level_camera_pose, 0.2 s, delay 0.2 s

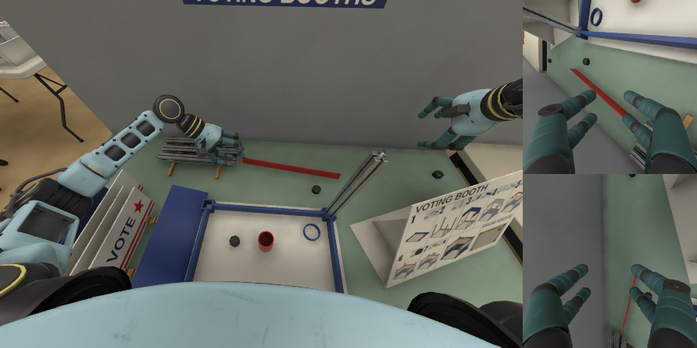R 425 299 335, 11 85 52, -6 52 -85, 56, tips 19 -37 131, 19 36 131, -19 36 131, -19 -36 131. L -86 438 365, 66 75 -5, -74 65 -18, 36, tips 18 26 131, 19 -26 131, -19 -26 131, -19 26 131. Base. Camera 610, 0 83 56, 100 0 0
R606575334511585552494552415056t500500500i500500500m500500500r500500500 L478609341566575495426565482036t500500500i500500500m500500500r500500500 B500500500

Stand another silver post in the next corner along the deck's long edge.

R606575334511585552494553415057t500499500r500499500 L452615353544590497430532437036m500499500
